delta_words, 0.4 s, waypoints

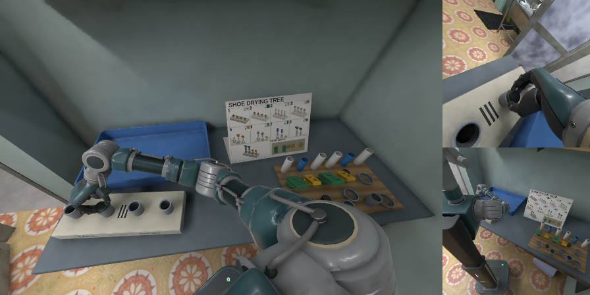R -418 544 215, -2 100 -1, -86 -2 -51, 24, tips 15 26 124, 23 65 125, 6 66 125, -10 43 56, -22 42 51. Base. Head -37 48. Camera 1476, 0 75 67, 100 0 0

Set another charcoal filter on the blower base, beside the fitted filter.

R down 1 tipaway 0 open 3t500499500i500501500m500502500r500499500l501499501
